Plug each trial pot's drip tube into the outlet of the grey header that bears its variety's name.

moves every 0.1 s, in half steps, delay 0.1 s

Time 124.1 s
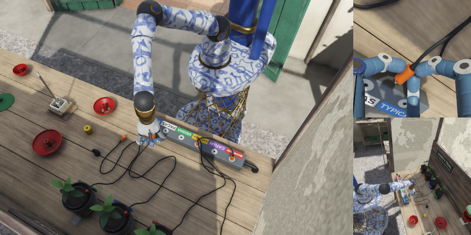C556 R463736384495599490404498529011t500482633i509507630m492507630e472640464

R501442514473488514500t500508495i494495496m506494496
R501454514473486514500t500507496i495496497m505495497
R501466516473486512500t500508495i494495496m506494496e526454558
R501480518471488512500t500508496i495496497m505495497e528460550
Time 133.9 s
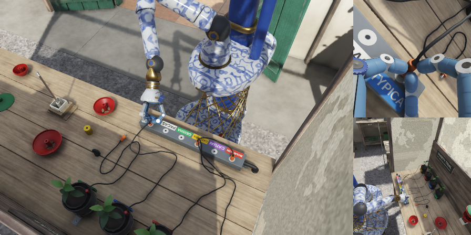C556 R462735400487564424401489508010t500485632i513508634m493503628e467650516

R497504512i488490489m500501502
R497504512t500505496m503498497
R499506510t500508496i486491490m505497496
R499508508
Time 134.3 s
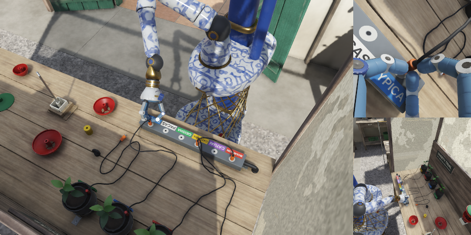C556 R461734402486564424401489509008t500485631i513508633m495503628e468649518

R499508508
hold
hold
hold
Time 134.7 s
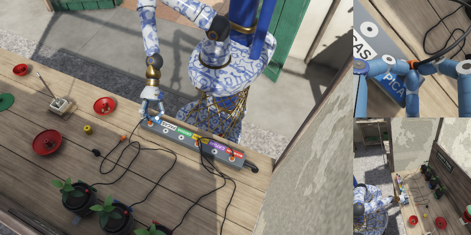C556 R461734404486564424401489509005t500487631i512511633m498502626e468649519

hold
R500504502i487489491m501499500
R500502502t500504498i491492494m497501502
R500500500t500498500i499496498m490505505
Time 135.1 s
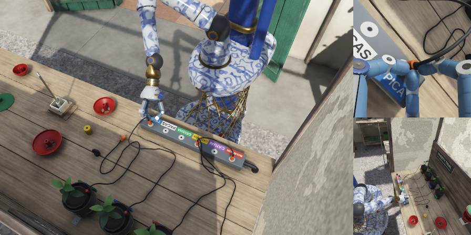C556 R461734404487564424401489509004t500487631i510511632m498502626e468649519

Rt500494501i506500500m486508506
Rt500494501i507500500m488507505
R500500500t500495501i508501501
R500500496t500498500i504500500
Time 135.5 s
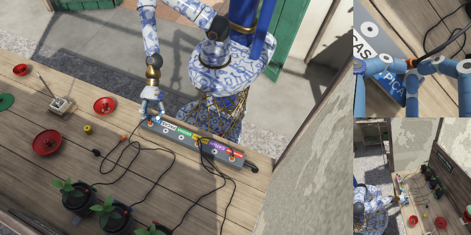C556 R461734404487564425401490509019t500482632i515510632m486508632e469648519

R499500490i501500500
R497502488
R499502490
R498500494
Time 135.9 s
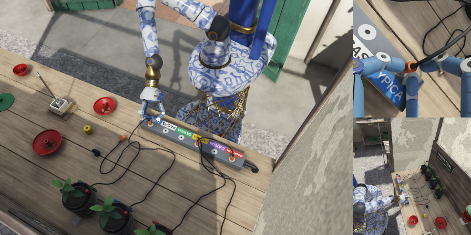C556 R461734402487564425401490509023t500480632i517510632m484509632e467649516

hold
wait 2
R502498500t500505500i496498500m504497500
R502496500
Rt500505500i496498500m504497500
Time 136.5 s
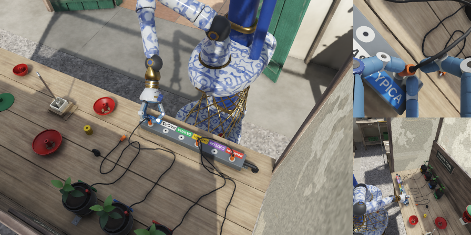C556 R461734401487564425401489509019t500483632i515509632m485508633e467648516

Rt500499500i496497500m500500499
Rt500501499i498499499m503498498
Rt500505497i494496496m507496495
Rt500508495i492495493m511494493
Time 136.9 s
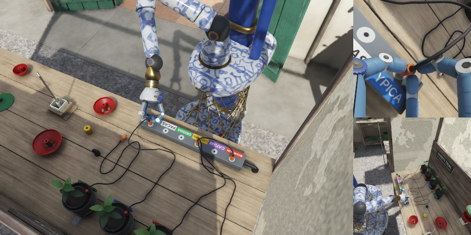C556 R461734401487564425401489509016t500483633i512508633m486508633e468648516

hold
R498502500i493495495
R498504500t500509495i494495495m508492494
R498506500i493495495
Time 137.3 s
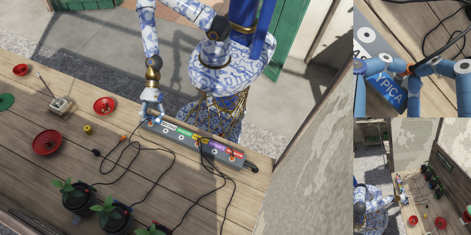C556 R461734401487564425401490509011t500483633i509507630m492509630e467649516

R498506498t500510495
Rt500511494i492495494
hold
hold
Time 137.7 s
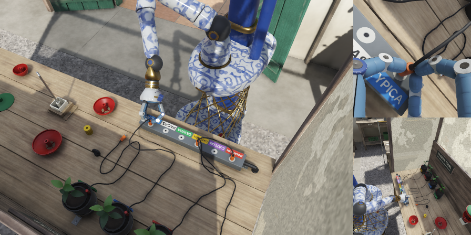C556 R461734401487564425401490509011t500483633i510507631m495509629e467649516

hold
hold
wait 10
R498506502
R498506504t500514491i488492490m508490492
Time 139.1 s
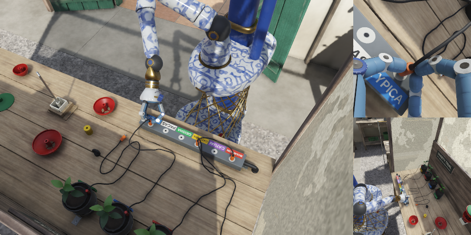C556 R461734401487564425401490509011t500483634i510507631m495509629e467649516

R498506506i487492489m508489492
R498508506i486492489
R498510504t500515490m506490494
R496512502
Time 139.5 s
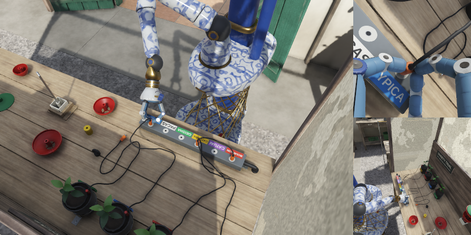C556 R461735402487564424401490508010t500483634i511506632m498508628e467650517

hold
hold
hold
hold
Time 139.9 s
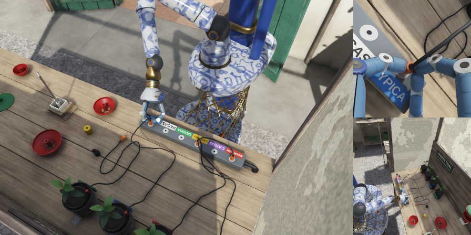C556 R462735402487564424401490508010t500483633i511506632m499509627e467650517

R492510499t500516490i484491487m505489494
R490510501t500516489i483491486m506488493
R490514501m507488492
R490516499
R490518499
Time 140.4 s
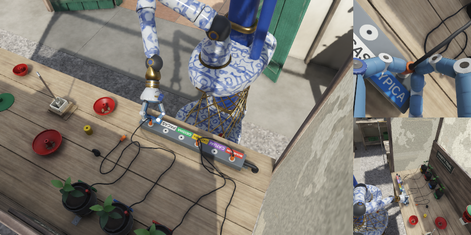C556 R461735402487564424401490508010t500482633i512506632m499509627e467650517

R492520499
R492520497
R492520497
hold
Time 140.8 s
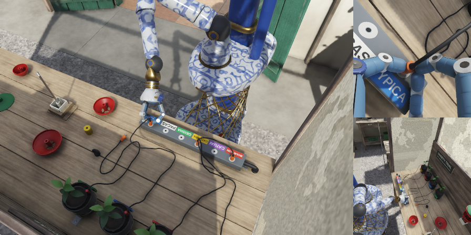C556 R461737402487564424401490508011t500482633i512506632m500509627e466652517

R492520497
hold
hold
R492512499
R492506499
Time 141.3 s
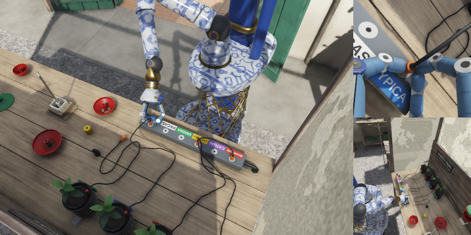C556 R461737402487564424401490508011t500482633i513506631m500509626e466652517

R492500499
R492496499
R494496500
hold
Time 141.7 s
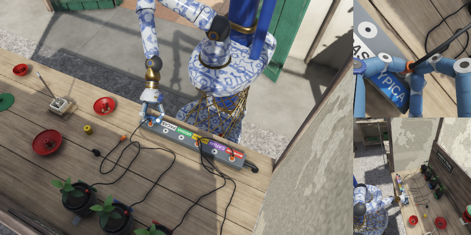C556 R461736402487565425401490508010t500482634i511506632m499508628e467650517

hold
R494496500t500516490i486492488m507491492
R494496500502500502500t500507496i494497495m503496497
R496494502508502503500t500499500i501500500m501500500
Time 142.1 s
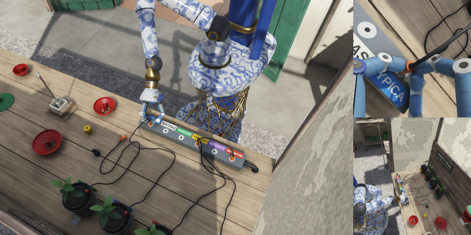C556 R461736402487565425401490508010t500481635i511506632m498508628e467649516

R496492504514504501500m499501500
R498490504518506501500t500498499i502501500m498501500
R500490504518506501500t500498499i502502500m497501500
R502490506516504501500t500496499i504503500m495502501
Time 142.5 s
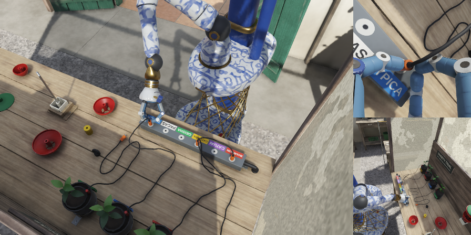C556 R460734403484573434401488511014t500479634i513506633m497509628e473635506

R502490506514502501500t500494499i508505500m487504503
R502494504508502501500t500498499m486503503
Rm488502503
Rt500502499i502502500
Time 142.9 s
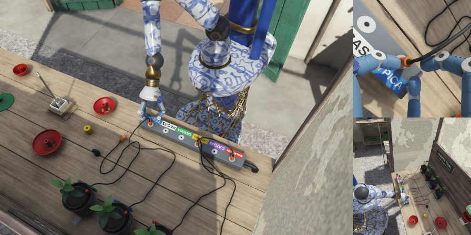C556 R460733404482577439402487511029t500475633i520511633m483512631e478627500

hold
Rm498500501
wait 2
R502500502
hold
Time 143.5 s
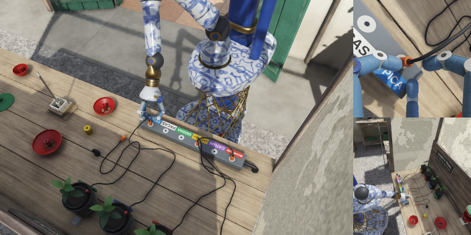C556 R460733404482577439402487511031t500476632i521512633m480512632e478627500

hold
hold
R503486510508502501500
R506472523514504499500
R508462523518504499500
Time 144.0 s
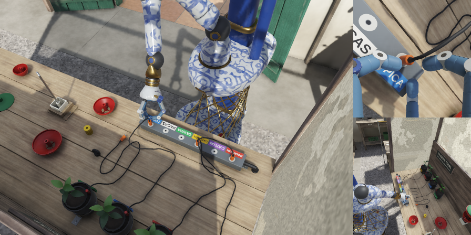C556 R461731406482579442402486512031t500476632i521512633m480512632e486619495

R503458518518506499500
R501450512518510499500
R500438506518512499500
R496430502520514498500
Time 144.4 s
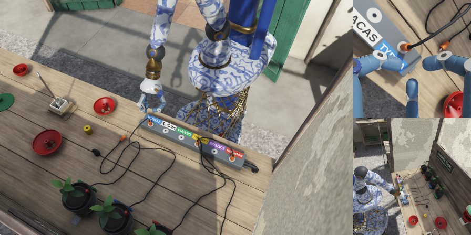C556 R462721410480586453402485515031t500476632i521512633m480512632e515605476

R490432499522516496500
R475432488522520496500
R458436477523526494500
R437458461519530491500e461520455
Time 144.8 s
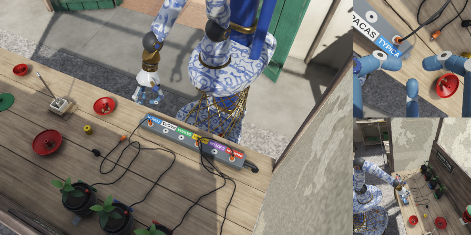C556 R458705409478593470404486526031t500476632i521512633m480512632e522604472

R422482448513530489500
R414504443509528487500
R420524446509526487500
R439554457511520487500
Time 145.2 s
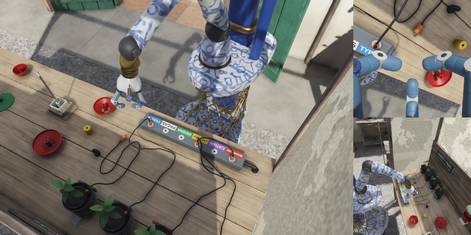C556 R441703398483597484411492545031t500476632i521512633m480512632e506614456

R458582471513512485500
R475598482513504485500
R485602491513502485500
R490598495513500485500
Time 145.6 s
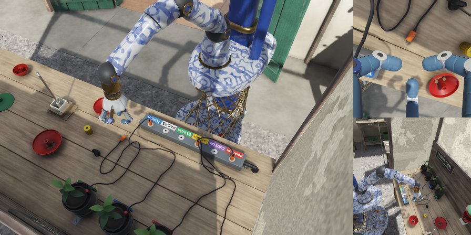C556 R433721393494600496415497552031t500476632i521512633m480512632e493631443

R492588495513500487500
R496568496509500491500
R496544496506500494500
R498522500
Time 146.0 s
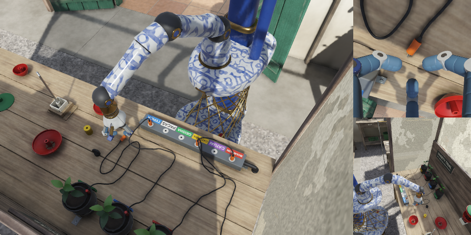C556 R432739392504600505415501552031t500476632i521512633m480512632e486645437

hold
hold
hold
hold
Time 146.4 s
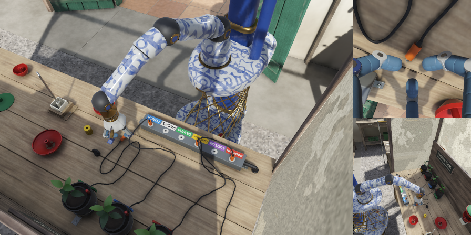C556 R432740392504600506415500552031t500476632i521512633m480512632e486645437

hold
R495516492
R489532485500498500500
R491538485
R495534492
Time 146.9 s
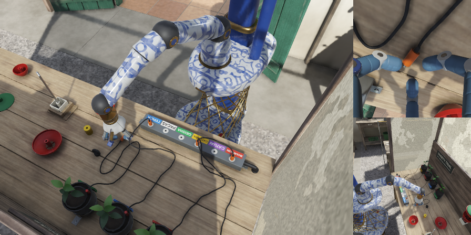C556 R430745390504600506414500551031t500476632i521512633m480512632e484651435

R496528496
R498522498
R500512500
hold
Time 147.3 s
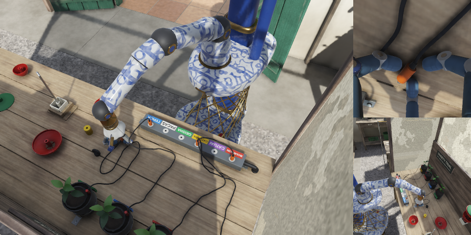C556 R429750389504600506414500551031t500476632i520512631m480512632e483654434

hold
R502504502498500500500t500505500i497498501m504497500
R504502504496500502500
R504500504496500502500m504497500
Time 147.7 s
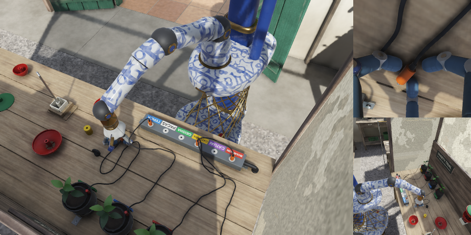C556 R429750389503600504414500551027t500479632i519511631m481511633e483652434

R502500502496500504500t500503500i497498501m504498500
R500502502494500504500t500503500i497498501m504498500
Rt500498500i497498501m501500500
R500502500498500502500i496498500m499500500
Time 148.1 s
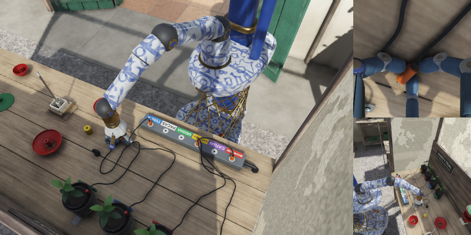C556 R430750389501600500414500551019t500482632i515509632m485509633e484649436

R500502500i496498500
Ri496498500
Ri496498500
Ri496498500
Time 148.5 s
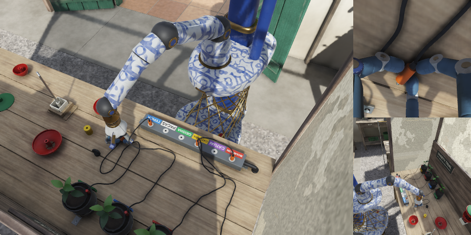C556 R430750389500600500414500551018t500480632i511507632m485509632e484649436

Ri496498500
Rt500503500i499499499m502498499
Rt500506498i496497496m507496496
Rt500509496i493495493m510494493
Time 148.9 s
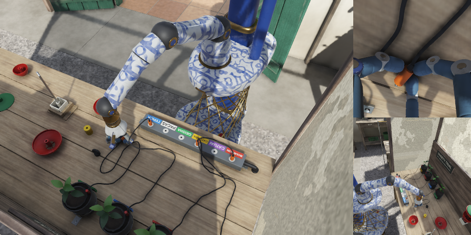C556 R430750389500600500414500551015t500480632i508506632m485508632e484649436

Ri492495493
Rt500508496i492494495m507495496
Rt500508496
hold
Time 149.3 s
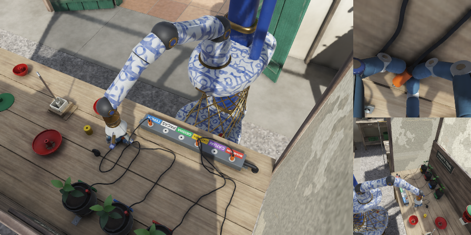C556 R430750389500600500414500551008t500482632i505505630m491507629e484649436

Rt500509496m506495496
R500492500
R500472500
R502446500498500502500t500510495i493493494m507495496
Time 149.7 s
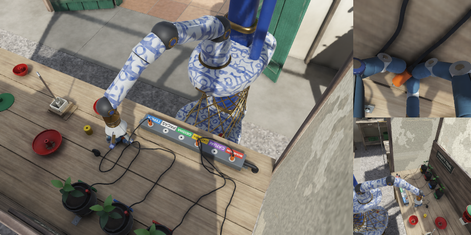C556 R430749389500600500414500551008t500482633i505505630m491507630e485648436

R506420500496500506500
R510406499493500510500
R514400497493500514500
R516396499491500515500
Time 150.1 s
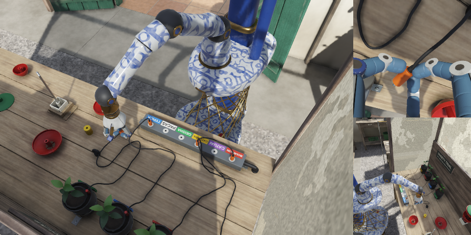C556 R431731389494600496414497551008t500483633i505506631m492507630e492633441

R518394499489502515500
R528398498489502515500
R544410495489500517500
R567432493489500517500
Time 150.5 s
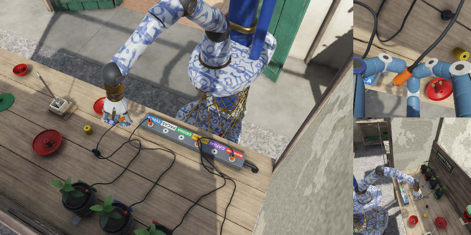C556 R436708388482597487415491553008t500483633i505506631m492507630e506618450

R591462491491502517500
R601488490491500515500
R605498488491500513500
R607500488491500513500
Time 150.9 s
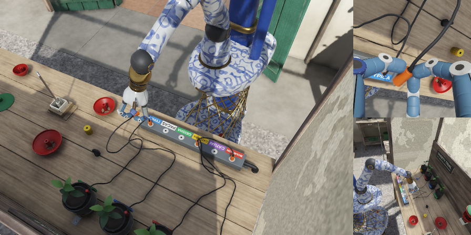C556 R456701386469593479417484554008t500483633i505506631m492507630e523608458

R607502488491502513500
R601506490491502517500
R593518491488502521500
R571528493486502521500e536498505
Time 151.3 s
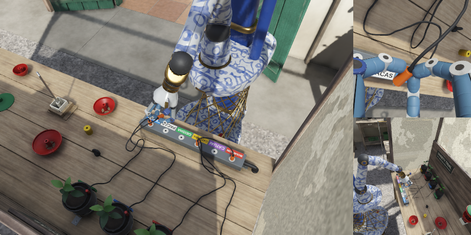C556 R479702383457586473420478556008t500483633i505506631m492507630e536605463

R538528497487500519500e525502494
R516532499491500513500e532506478
R510536501493502512500e563516461
R510536503493502512500e610532450
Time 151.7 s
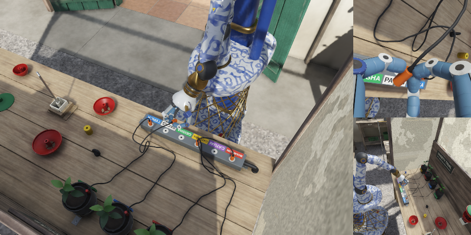C556 R486709383447578466424473558008t500483633i505506631m492507630e545607458

R510536505491502515500e677572435
R510526499486502521500
R513518493482500525500
R512534497480500529500
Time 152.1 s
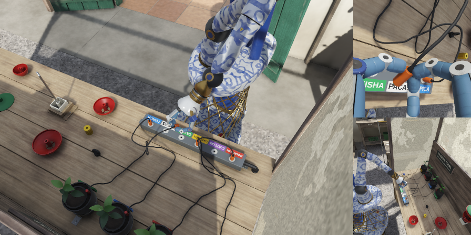C556 R489717382437567461428468562008t500483633i505506631m492507630e583628445

R512546497480500531500
R510548499482500529500
R506546502484502525500
R502534502487502519500
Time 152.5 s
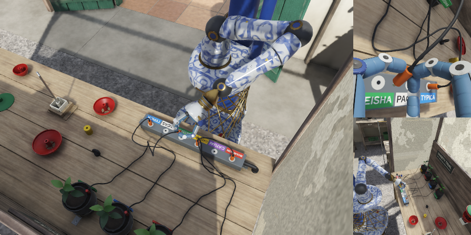C556 R491726382425546453435463567008t500483633i505506631m492507630e608670443

R500522502491500513500
hold
R500504500
hold
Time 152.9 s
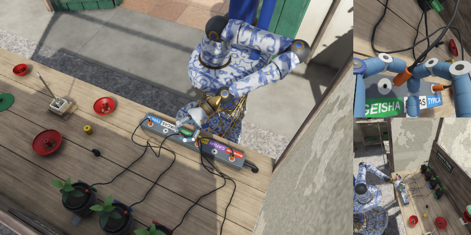C556 R491729382421537451438462569008t500483633i505506631m492507630e611681445

hold
R502512500
R504522498e500506498
R504522498e496506496
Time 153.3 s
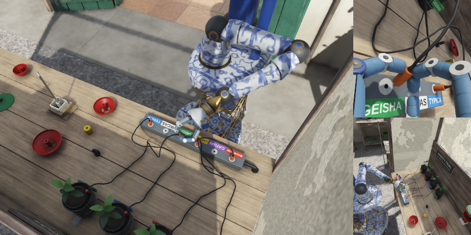C556 R492731381421537451439462569008t500483633i505506631m492507630e611682444

R504516498
R504510496
hold
Rt500509494i490492493m506493495
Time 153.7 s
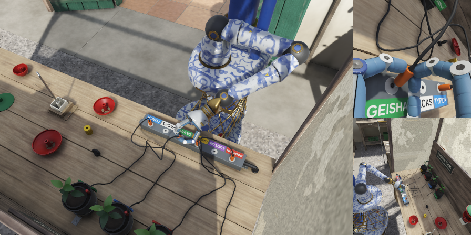C556 R491733381421537451439463569008t500483633i506506631m493508630e610683444

hold
hold
R504504500
R504502500
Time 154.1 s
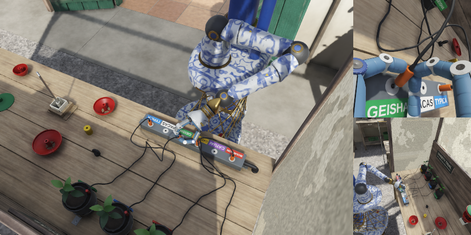C556 R491733381422538450438463569008t500483633i506506632m494508630e610682444

R504498498
R506498496e502488502
R508498495e500490502
R511502493e502498504
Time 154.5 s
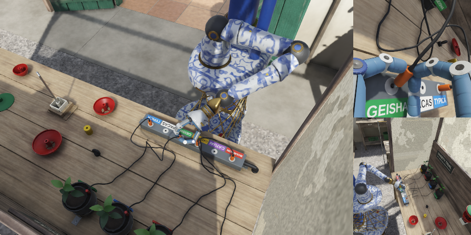C556 R492733381421537451439462569008t500483633i505506632m493508630e610681444

R511506493e500500502
Re500500502
hold
R508504495
